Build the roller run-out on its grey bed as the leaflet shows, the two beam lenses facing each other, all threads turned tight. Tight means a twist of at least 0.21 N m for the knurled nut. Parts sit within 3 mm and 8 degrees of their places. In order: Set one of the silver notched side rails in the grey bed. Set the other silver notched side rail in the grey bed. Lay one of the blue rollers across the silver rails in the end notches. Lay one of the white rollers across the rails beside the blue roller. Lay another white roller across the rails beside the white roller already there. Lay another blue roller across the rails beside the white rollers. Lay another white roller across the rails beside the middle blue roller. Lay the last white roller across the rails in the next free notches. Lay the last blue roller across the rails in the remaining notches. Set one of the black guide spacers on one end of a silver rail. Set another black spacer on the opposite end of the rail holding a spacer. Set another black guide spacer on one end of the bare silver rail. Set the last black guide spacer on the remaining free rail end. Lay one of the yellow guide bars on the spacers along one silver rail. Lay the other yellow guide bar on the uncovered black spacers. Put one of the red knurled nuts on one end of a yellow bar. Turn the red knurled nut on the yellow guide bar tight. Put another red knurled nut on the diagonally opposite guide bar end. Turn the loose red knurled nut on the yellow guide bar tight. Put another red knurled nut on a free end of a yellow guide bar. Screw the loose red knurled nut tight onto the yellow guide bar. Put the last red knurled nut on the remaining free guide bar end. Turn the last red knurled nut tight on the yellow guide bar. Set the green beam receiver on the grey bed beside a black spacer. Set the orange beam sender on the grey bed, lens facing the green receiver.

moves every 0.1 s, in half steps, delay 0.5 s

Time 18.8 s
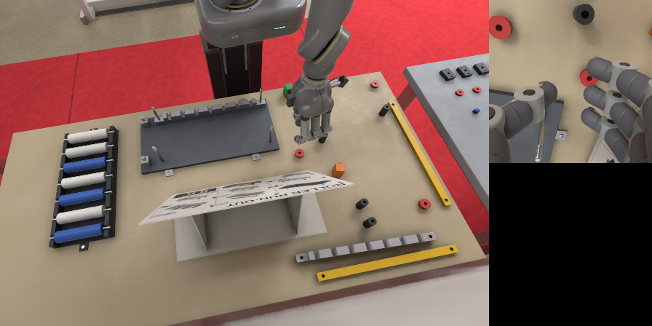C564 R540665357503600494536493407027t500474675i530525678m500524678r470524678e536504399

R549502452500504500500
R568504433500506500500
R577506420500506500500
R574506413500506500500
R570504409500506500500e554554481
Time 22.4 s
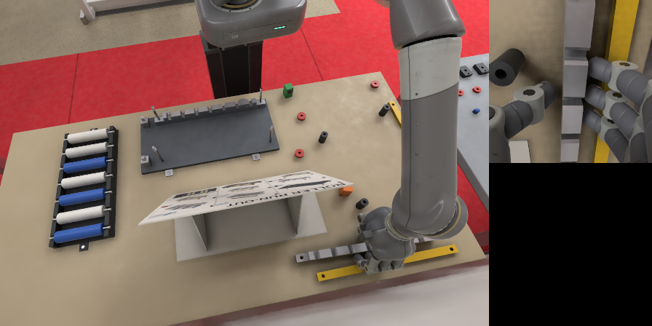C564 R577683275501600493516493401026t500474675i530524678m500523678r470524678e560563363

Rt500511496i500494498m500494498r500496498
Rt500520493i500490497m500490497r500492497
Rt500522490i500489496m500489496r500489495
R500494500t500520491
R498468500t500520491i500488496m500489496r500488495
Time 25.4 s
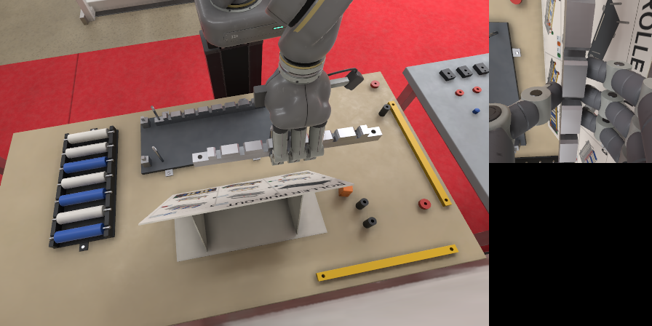C564 R514616318502600493517493402014t500481675i530519677m500519677r470518678e517494407

R423574546e508520442
R427572544e511526435
R434564540500498500500e497526437
R446552533
R468528519
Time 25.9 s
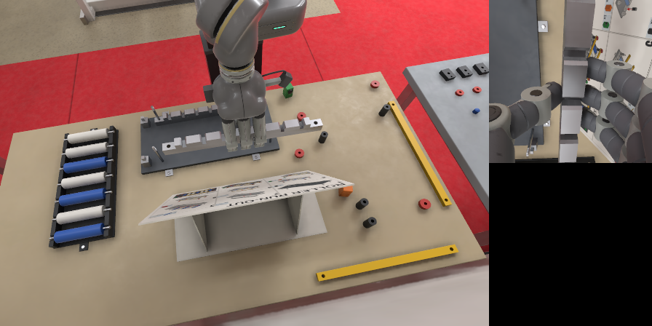C564 R494634332501600493518493402014t500481675i530519677m500519677r470518678e512494404

R489508506500500502500
hold
hold
hold
hold
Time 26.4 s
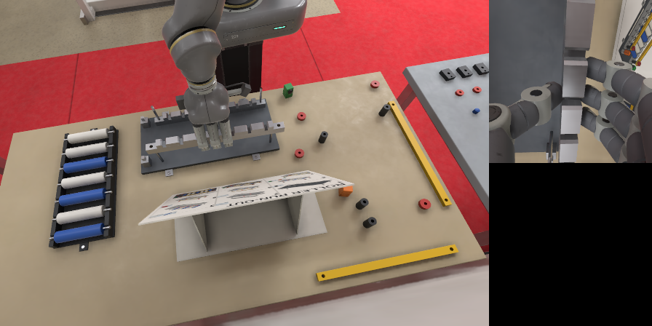C564 R476653344502600493519493402014t500481675i530519677m500519677r470518678e510500387

R497504518498498500500
R494510534
R494512525498498500500
R499512508
R502514500
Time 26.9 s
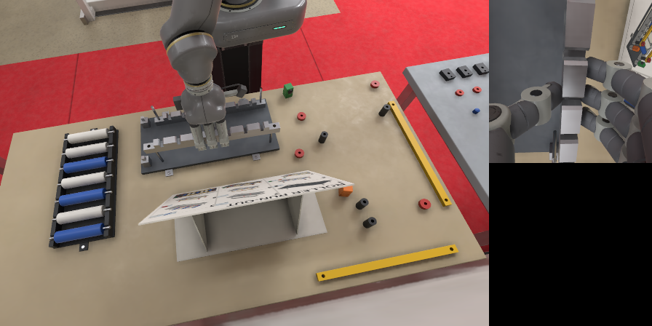C564 R474654344501600493519493402014t500481675i530519677m500519677r470518678e510501385

R500512500
hold
hold
R500500500
hold
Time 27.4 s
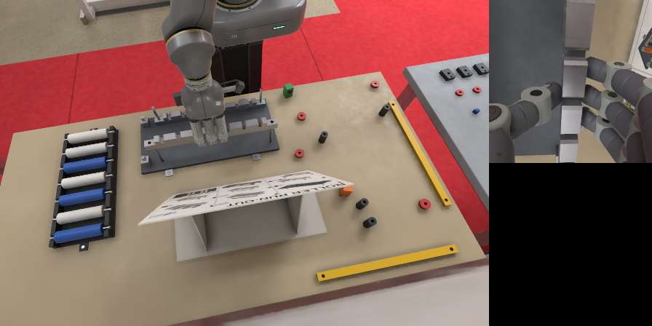C564 R473657349501600492520492402014t500481675i530519677m500519677r470518678e505500385

R500500500500500498500
R498500500501500496500
R498500498501500494500
hold
hold
R501498496
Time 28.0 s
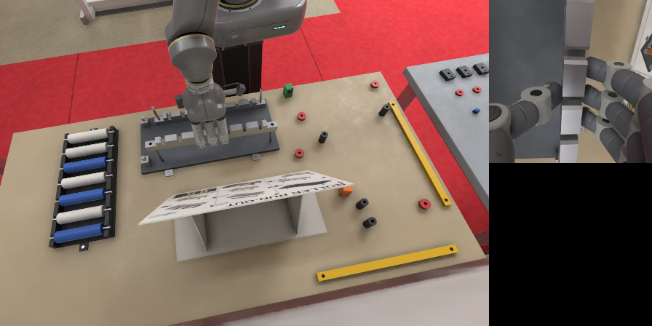C564 R473659349501600492521492402014t500481675i530519677m500519677r470518678e505501383

hold
R501498496500498498500
hold
R501498496498500500500
hold
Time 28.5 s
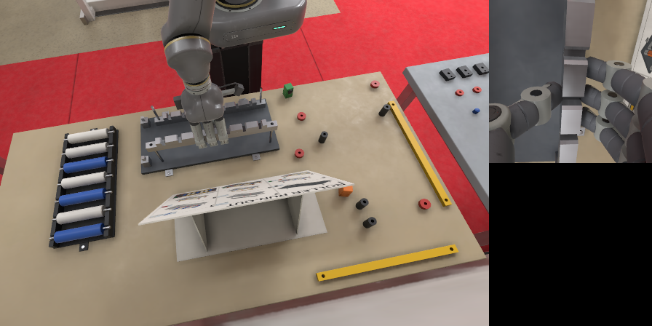C564 R473659349503600493520492402014t500481675i530519677m500519677r470518678e504501382

R500498498
R500498498500502500500
R500498500
hold
hold
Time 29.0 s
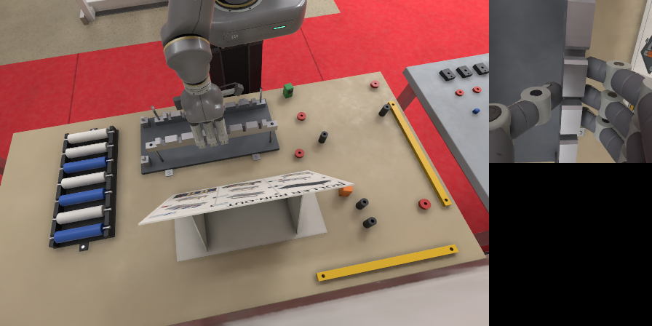C564 R473659349503600493521492403014t500481675i530519677m500519677r470518678e504501382

R500498502500502498500
hold
R500498502
hold
R500498502500502500500
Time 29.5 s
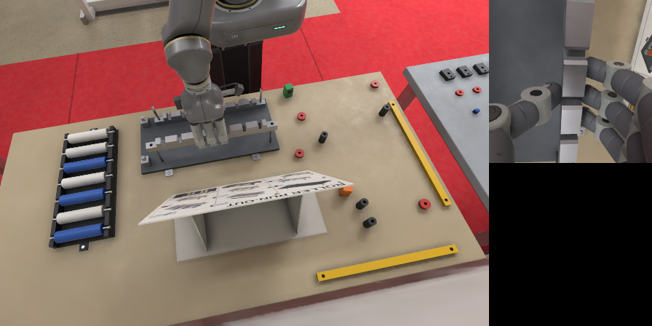C564 R473659349503600493520492402014t500481675i530519677m500519677r470518678e504501382

hold
R500500500500500500500
R500500498
R500498498500498500500
hold
hold
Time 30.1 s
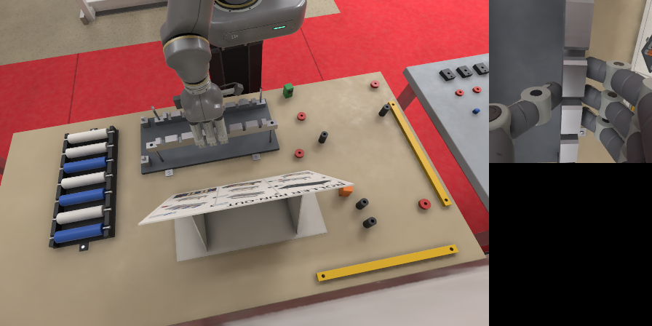C564 R473659349504600493519492402014t500481675i530519677m500519677r470518678e503501382

hold
R500520498500500502500
R500542498
R500550498
R500550500498500500500e465528453
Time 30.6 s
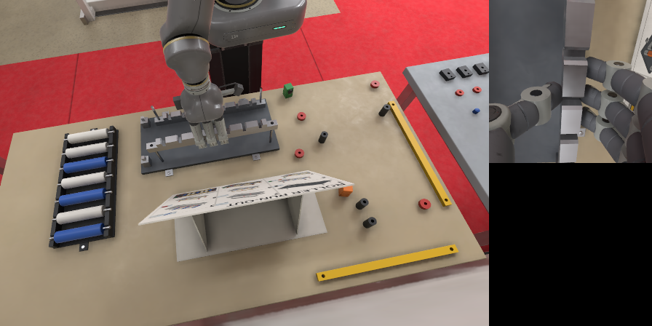C564 R473659349504600493520492402014t500481675i530519677m500519677r470518678e503501382

R500550500e465532453
R500548500498500502500
R500540500
R498530500
R500516500
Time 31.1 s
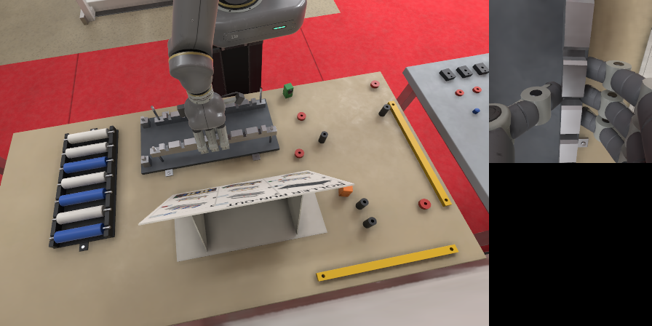C564 R473668349503600493520492402014t500481675i530519677m500518677r470518678e500505375

R500504500
hold
hold
R500502500t500510496i500494498m500494498r500494498
Rt500501500i500499500m500499500r500499500
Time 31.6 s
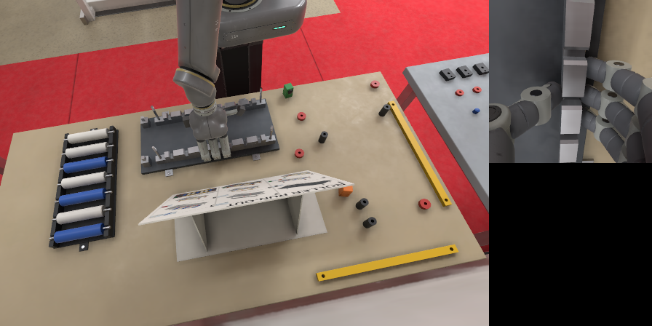C564 R473680349502600492520492402014t500481675i530519677m500519677r470518678e495515363

Rt500498500i500501500m500502500r500501500
Rt500497500i500503500m500503500r500503500
R500498500t500497500i500504500m500504500r500504500
R500490500t500495500i500505500m500505500r500506500
R498470500t500495500
R496450497t500496501e502458549
R482444487t500497501m500502501e531468542
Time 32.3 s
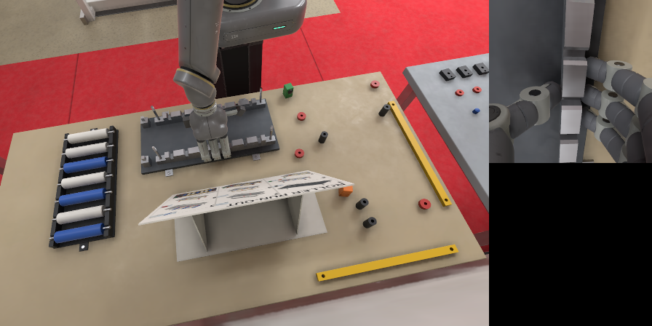C564 R473680349502600491520491402017t500479675i530520678m500520677r470519678e496515362

R464450472r500501500e534482526
R443460456502500500500i500501500
R418474443
R404488435
R399498428
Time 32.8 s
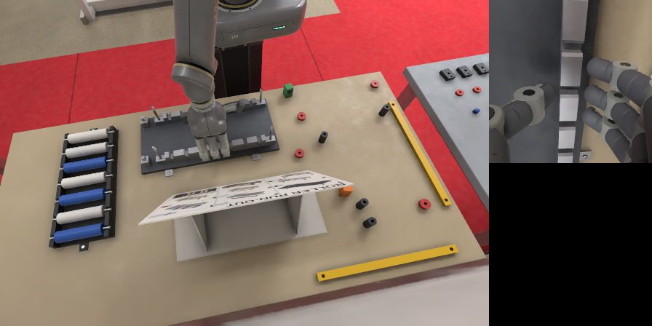C564 R473673349502600491520491402028t500474675i530525678m500525677r470525678e495510368

R401502428e473550445
R401504428500500502500e471552446
R403504429500500502500
R401502428
R399502428
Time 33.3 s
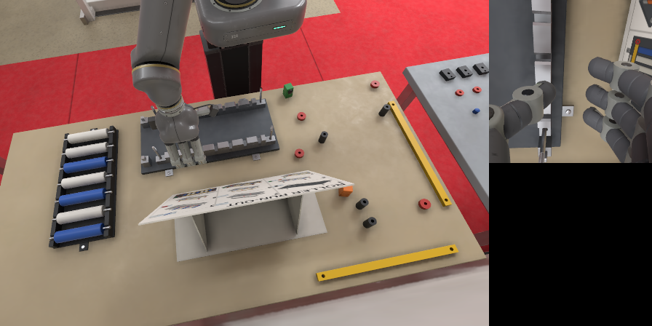C564 R455664336502600492520492402031t500472676i530526678m500527678r470526678e497510367

R401504428500500502500
R403504429e448568463
R403504429e443572468
R402502431e435570477
R404502431e430574482
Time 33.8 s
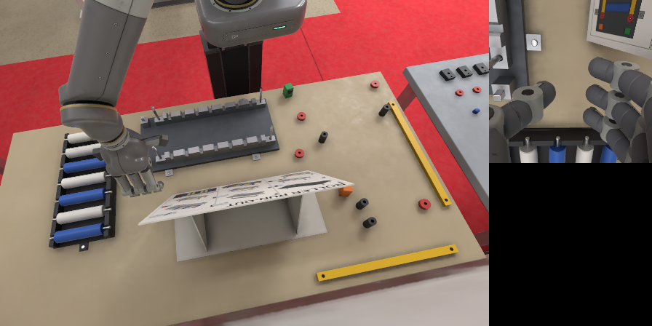C564 R427665316502600493520493402031t500472676i530526678m500527678r470526678e486525353

R413502437
R430504447498500502500
R448502461
R475500480
R495498493
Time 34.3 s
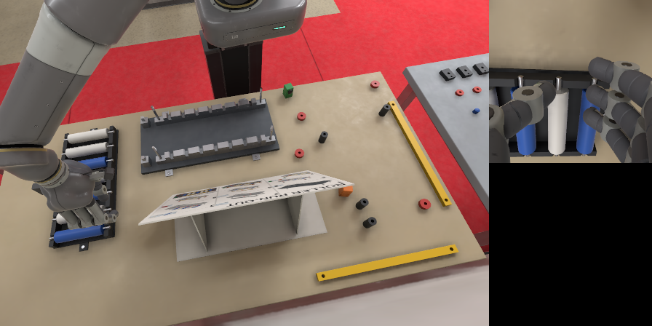C564 R399666296502600494520494402031t500472676i530526678m500527678r470526678e470544344

hold
hold
R500526498
R502552498500502500500
R502562500
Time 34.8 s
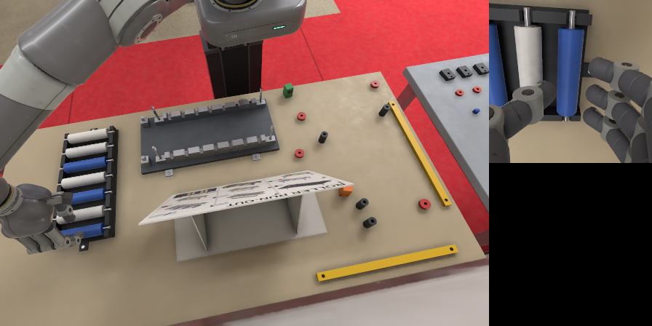C564 R382667284502600494520494402031t500472676i530526678m500527678r470526678e455560343

R500552498
R502530500
R502508500
Rt500499500
hold
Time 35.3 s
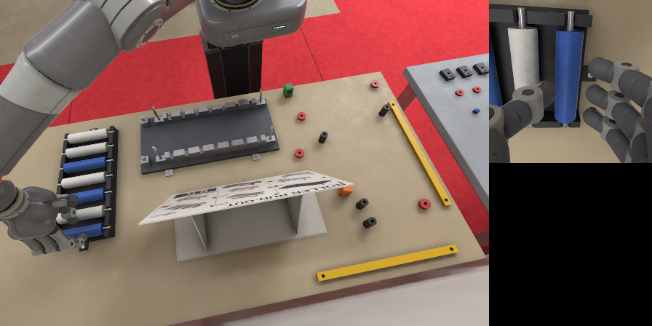C564 R383672284501600494519494402031t500472676i530526678m500527678r470526678e454563342

hold
Rt500498500
Rt500499500i500499500m500498500r500498500
R500502500i500496500m500494500r500495500
R500504500r500495500
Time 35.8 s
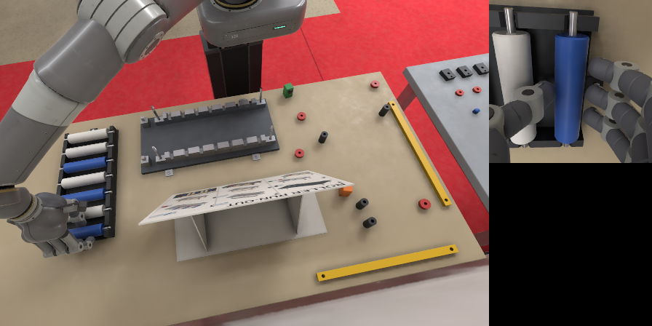C564 R383679283501600494519494402031t500472676i530526678m500527678r470526678e453568341

Ri500496500m500494500r500495500
R500504502i500496501m500499500r500499500
R500506502t500505499i500498500m500496499r500497499
R500504502t500514495i500495498m500492497r500493497
R500484502500498500500t500522492i500490496m500487496r500488496
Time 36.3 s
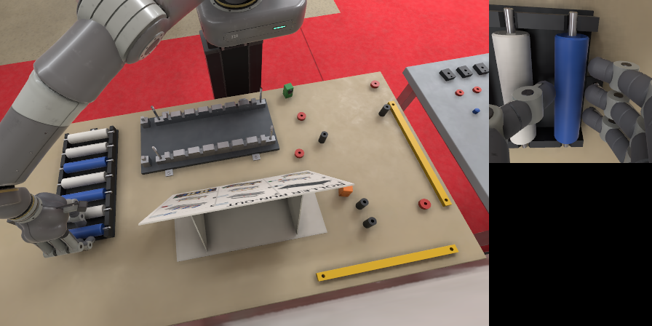C564 R383679283501600494519494402029t500472676i530525678m500525678r470524678e453568341

R502454502500492502500t500522492i500489496m500487496r500488496e514470500
R511426516501474506500t500522492i500489496m500487495r500488496
R528416537502452511500
R543428560502440514500t500521492
R554448576504436515500
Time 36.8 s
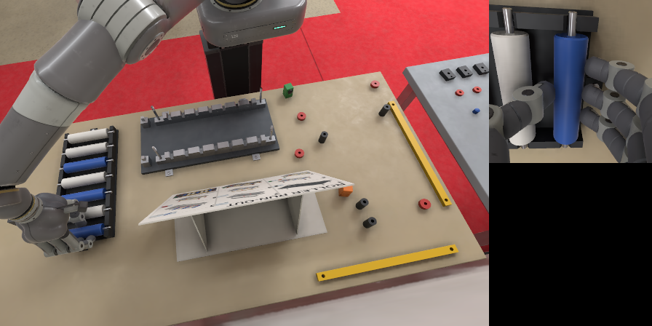C564 R383679283501600494519493402025t500473675i530522678m500522678r470522678e453568341

R560460585508432514500
R565468592510430514500e552400550
R567472597511430516500
R569472597511430516500
R567474597514428515500
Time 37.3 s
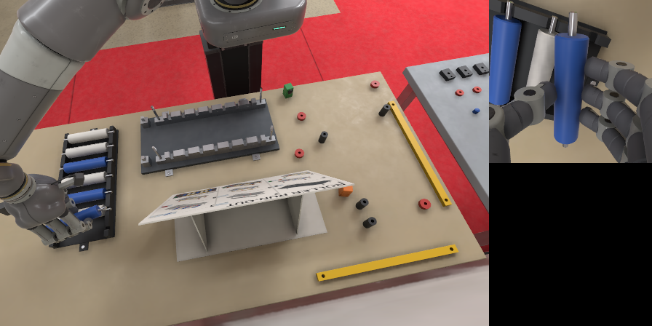C564 R390661293494600493555497417023t500474675i530521678m500521678r470521678e466540347

R567476597516428515500
R567480597516436513500
R568486599514448511500
R568498599511466508500
R566510599506486503500
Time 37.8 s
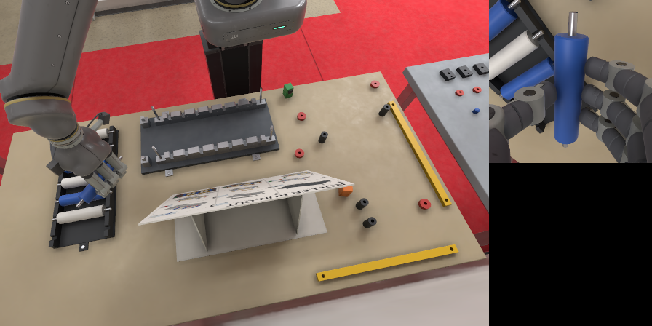C564 R406654316485599494592512463023t500474675i530521678m500521678r470521678e476518361

R560532589
R552558576502500500500
R537574555
R521578532502500498500
R508560514
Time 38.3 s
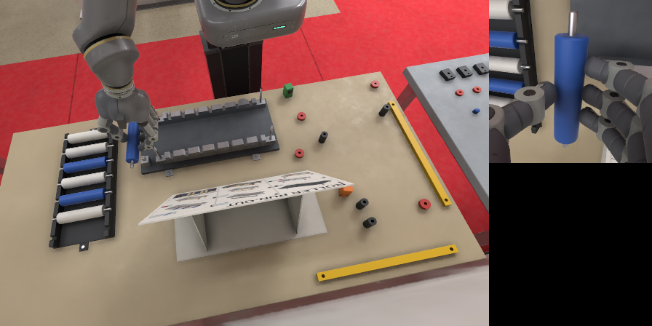C564 R424649343476597494596524517023t500474675i530521678m500521678r470521678e486501381

R503526505
hold
R502498500
hold
R500506500
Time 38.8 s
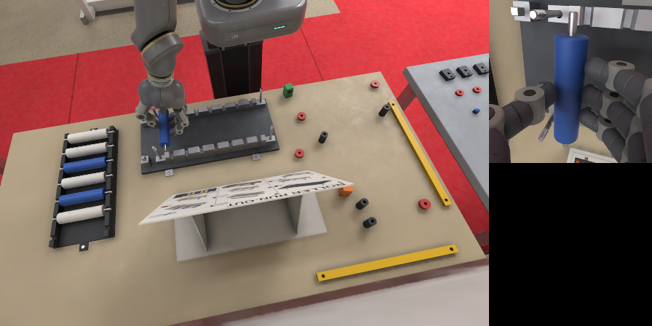C564 R436665361476597495595525519023t500474675i530521678m500521678r470521678e481504377

R504518501498498500500
R504524501496498499500
R500522500e467516490
R500520502t500520492e475514490
R500518500e482516487
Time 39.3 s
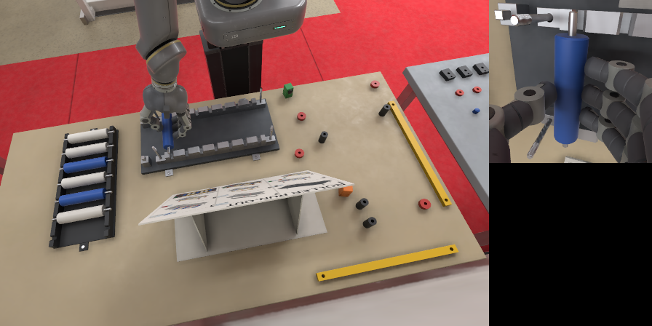C564 R437669362476597495595524519023t500474675i530521678m500521678r470521678e478506374

R500514500e488512490
Re494504497
hold
hold
R500502500t500510497i500494498m500493498r500494498
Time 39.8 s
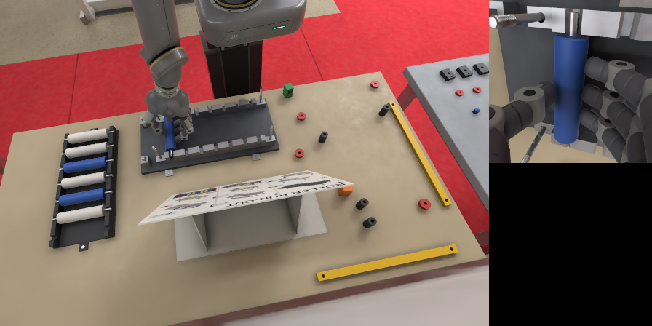C564 R437674362477597494595524519023t500474675i530521678m500521678r470521678e472510371

R500504500t500501500i500499500m500499500r500499500
R500502500t500499500i500502500m500502500r500502500
Rt500499500m500502500
R500500500i500502500r500502500
R500490500500502500500m500501500
R500466500498504500500
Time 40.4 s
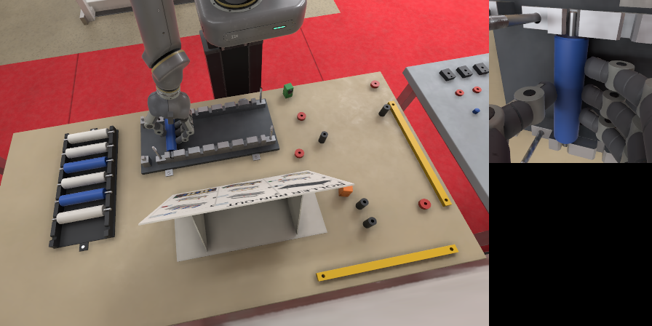C564 R437676362477597494595524519024t500474675i530521677m500521678r470521678e470512370

R497440495496510497500i500501500m500502500r500502500
R484420485495528493500i500502500m500503500r500503500
R471412469491544490500
R451430443490550488500e536482524
R434456426492550488500e511510482
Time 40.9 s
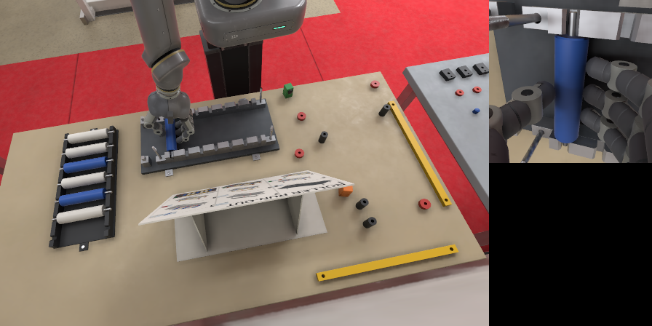C564 R437675362477597494595524519028t500472675i530524678m500523678r470523678e471511370

R424480412492552488500
R422498412492554488500
R421512414494554489500
R423520414494552489500
R424524412494552489500e464572427
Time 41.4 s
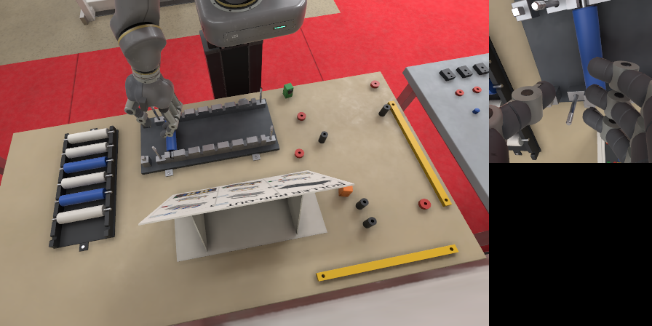C564 R431656355481598493598518488031t500472675i530526678m500526678r470526678e481500384

R423526416494552489500e463580429
R425528416494552489500
R425528416493552491500
R425528416495552491500
R430526423497548491500
